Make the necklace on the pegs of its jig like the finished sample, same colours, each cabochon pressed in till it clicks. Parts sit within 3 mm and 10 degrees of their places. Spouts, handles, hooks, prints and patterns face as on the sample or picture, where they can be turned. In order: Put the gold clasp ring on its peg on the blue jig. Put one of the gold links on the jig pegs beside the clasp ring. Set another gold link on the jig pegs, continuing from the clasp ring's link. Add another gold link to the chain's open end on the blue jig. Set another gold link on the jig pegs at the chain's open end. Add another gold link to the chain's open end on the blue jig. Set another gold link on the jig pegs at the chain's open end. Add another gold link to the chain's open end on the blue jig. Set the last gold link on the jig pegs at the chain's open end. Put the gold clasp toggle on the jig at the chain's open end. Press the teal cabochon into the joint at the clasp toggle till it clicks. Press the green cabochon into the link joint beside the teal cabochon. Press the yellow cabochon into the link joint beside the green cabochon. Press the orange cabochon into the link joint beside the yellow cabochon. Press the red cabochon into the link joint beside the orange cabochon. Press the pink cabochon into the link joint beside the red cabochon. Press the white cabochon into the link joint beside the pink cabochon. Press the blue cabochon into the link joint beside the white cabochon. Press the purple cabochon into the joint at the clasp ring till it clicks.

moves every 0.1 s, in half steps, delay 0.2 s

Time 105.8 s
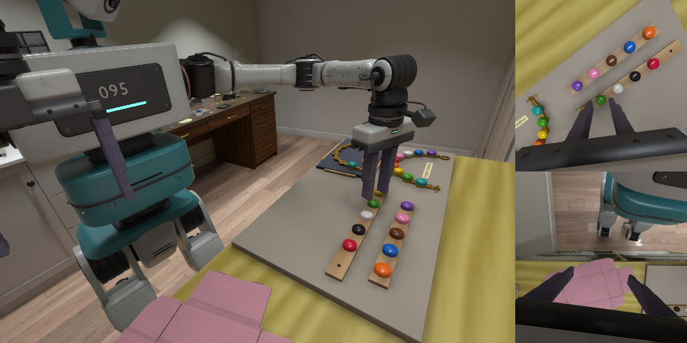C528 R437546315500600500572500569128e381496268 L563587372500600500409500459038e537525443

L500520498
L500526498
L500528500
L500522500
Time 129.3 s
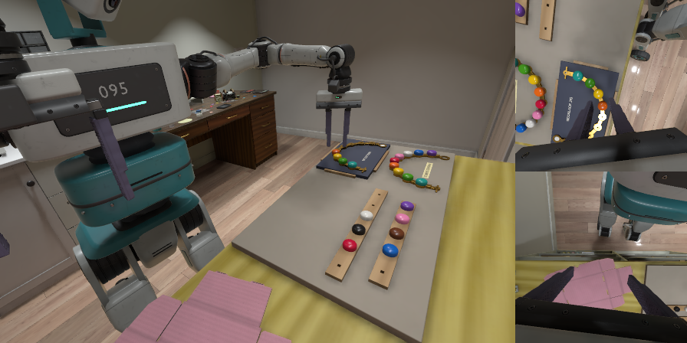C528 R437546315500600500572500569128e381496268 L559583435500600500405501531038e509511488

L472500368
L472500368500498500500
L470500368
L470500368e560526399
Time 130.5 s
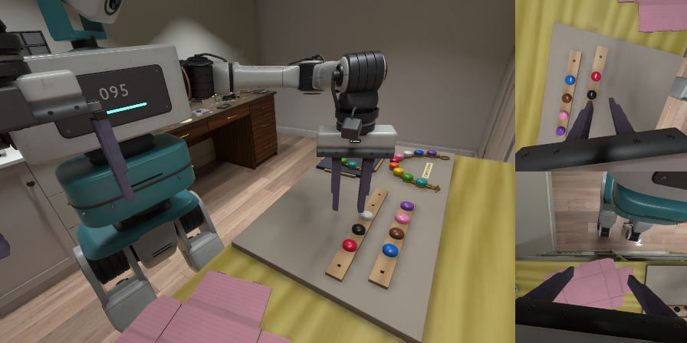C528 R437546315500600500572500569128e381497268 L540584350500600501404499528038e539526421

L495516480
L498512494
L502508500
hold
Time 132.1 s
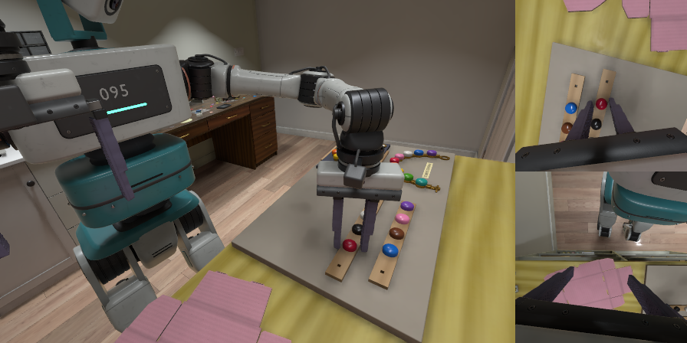C528 R437546315500600500572500569128e381497268 L539594341500600500404500528027e538531416

hold
L500498500
L500488500
L500476500
L500462500500498500500
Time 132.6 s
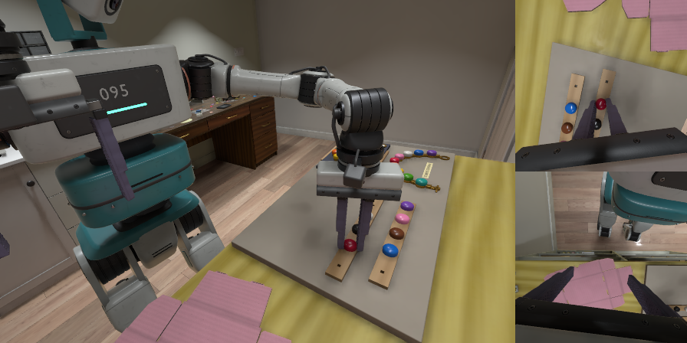C528 R437546315500600500572500569128e381497268 L539593341500600500404500528023e538530416

L502456504500496500500
L505460518500486500500
L508470537500474500500
L514484565500456500500
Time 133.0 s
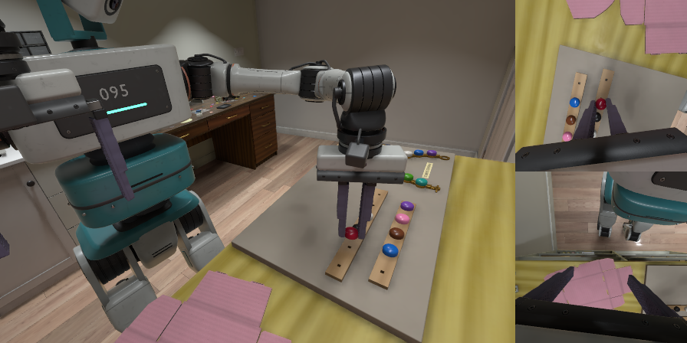C528 R437546315500600500572500569128e381497268 L539585343500600500403500523023e538527417

L521496589500438500500
L528502608502424502500
L529500620502416502500
L531500624500412500500
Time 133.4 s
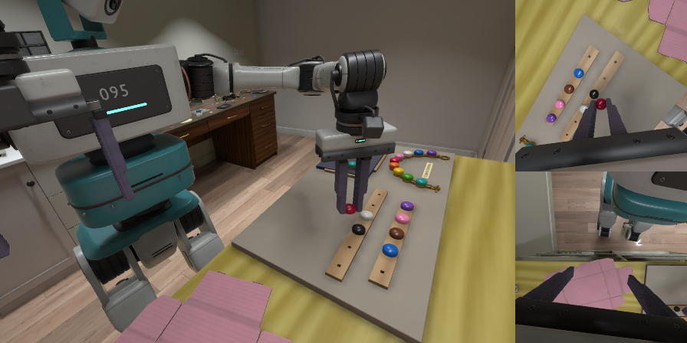C528 R437546315500600500572500569128e381497268 L544583361500600500402500478023e538526436

L531500624500412500500
L531500626502412502500
L529500626502412502500
L531500624502412500500
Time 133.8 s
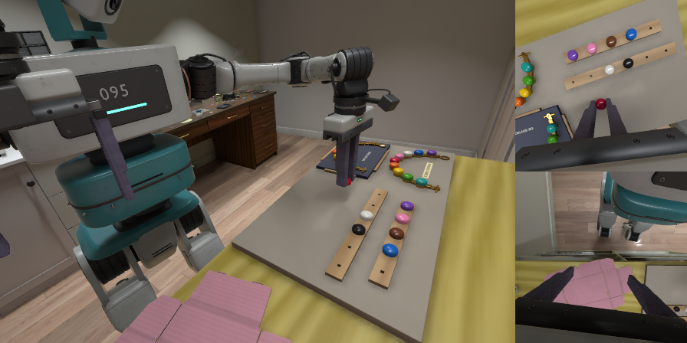C528 R437546315500600500572500569128e381497268 L551583389500600499438500422023e531523461

L531500624502412500500
L531500626500412500500
L529500626500412500500
L531500624502412500500
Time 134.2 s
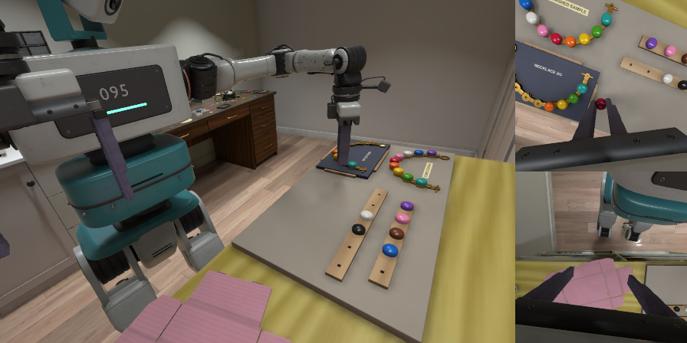C528 R437546315500600500572500569128e381497268 L557583417500600499501499400023e517515481

L531502620502414500500
L528504608502424500500
L521508591502436500500e471490520
L514514563500456500500
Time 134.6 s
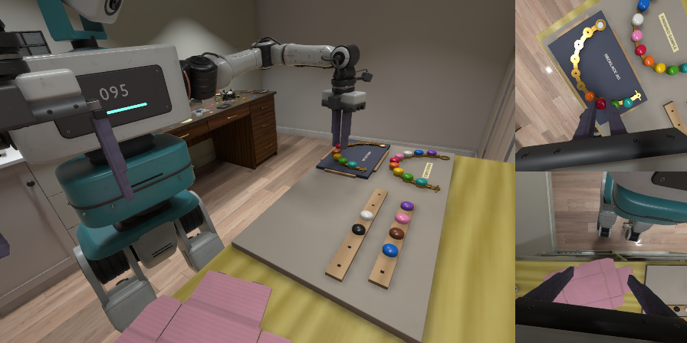C528 R437546315500600500572500569128e381497268 L564583443500600500561500421023e505509490

L510520539500474498500
L505520518502488498500
L502514506502496500500
L500508500
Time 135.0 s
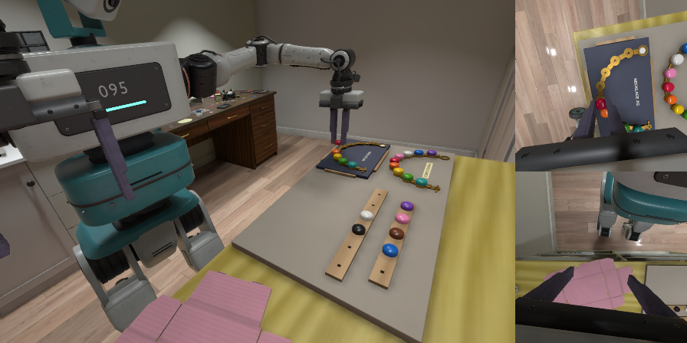C528 R437546315500600500572500569128e381496268 L566587453500600500578500438023e502508492

L500504500500500500500
hold
hold
L500500498
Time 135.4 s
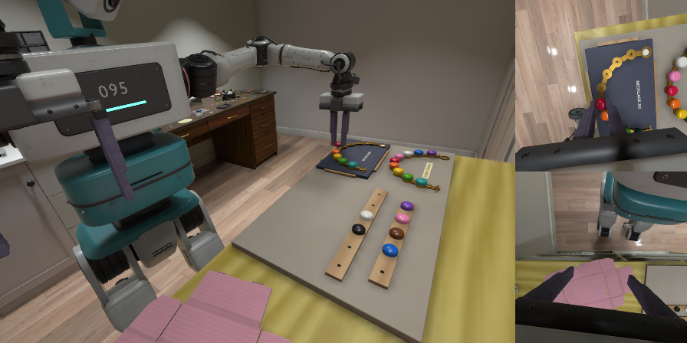C528 R437546315500600500572500569128e381496268 L566588453500600500579500438023e503508492

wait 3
L500506500
L500512500
L502512500
L500508500
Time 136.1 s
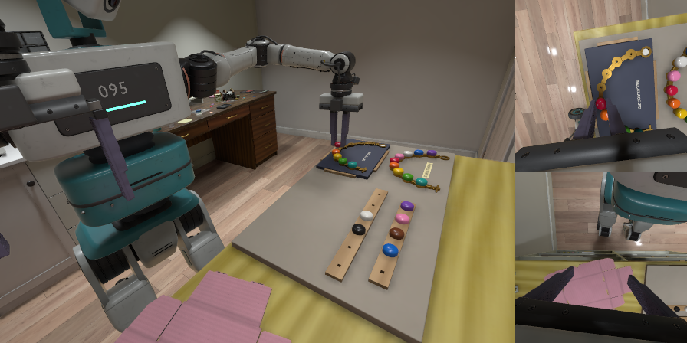C528 R437546315500600500572500569128e381496268 L566589453500600500578500438023e503508492

L500508500
L500510500
L500516500
L500526500
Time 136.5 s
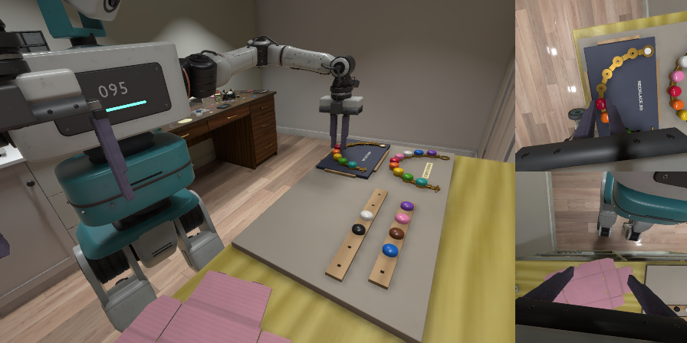C528 R437546315500600500572500569128e381496268 L566591453500600500578500438023e503509492

L500534500
L500540500
L500542500
hold
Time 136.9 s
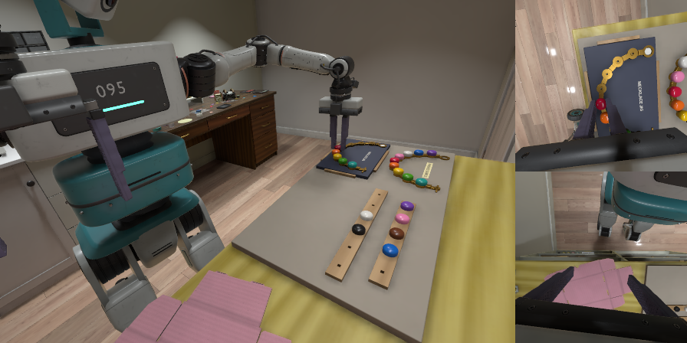C528 R437546314500600500572500569128e381496268 L566591453501600500579499438023e504508491

hold
L500522500
L500506500500500502515
L500502500
hold
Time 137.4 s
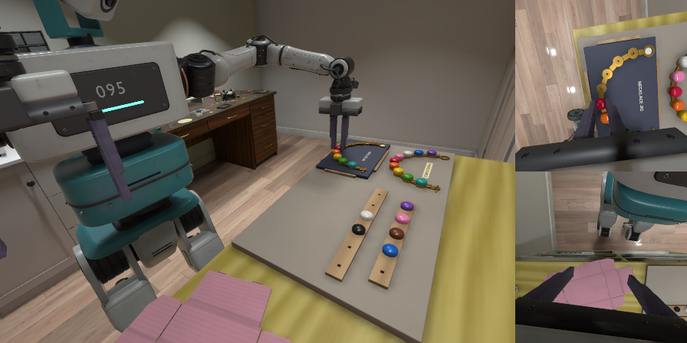C528 R437546315500600500572500569128e381496268 L566592453500600500579500438023e504508491

hold
hold
hold
L500498500
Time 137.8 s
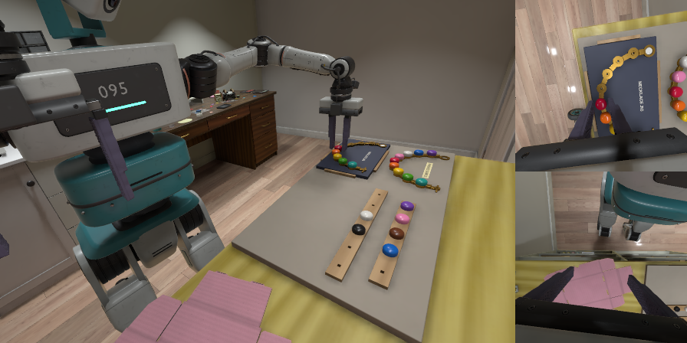C528 R437546315500600500572500569128e381496268 L566592453500600500579500438038e503508491

L500490500
L500478500
L500468500
L500464498
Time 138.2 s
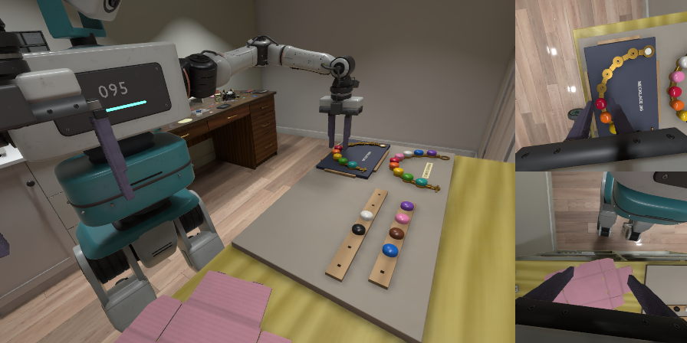C528 R437546315500600500572500569128e381496268 L566589453500600500579500438038e503508492

L501470488500502500500
L502482472500504500500e510512495
L504492436500506500500
L508498400500508500500
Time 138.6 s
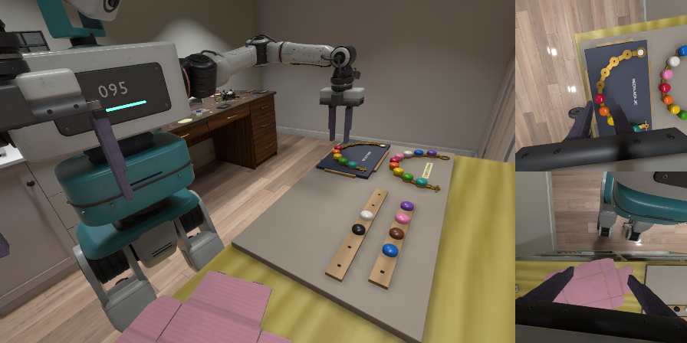C528 R437546315500600500572500569128e381496268 L566583450500600500578500437038e504509491

L509502376500512500500
L508502364500512502500
L508502360500512500500
L510500358500514500500
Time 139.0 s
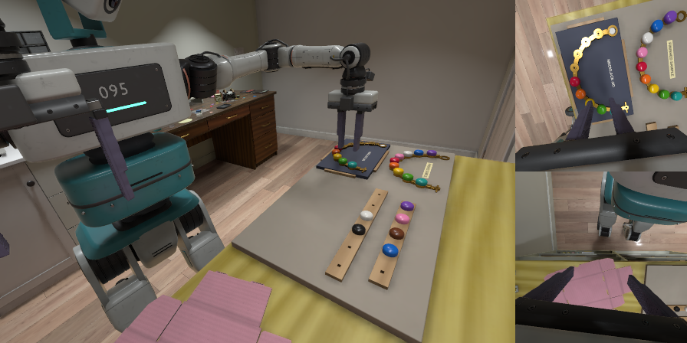C528 R437546315500600500572500569128e381496268 L568583424500600500573500431038e518515480

L510500358500514500500
L508500358498512500500e556526391
L508500358498512498500e547516385
L510500358500514498500
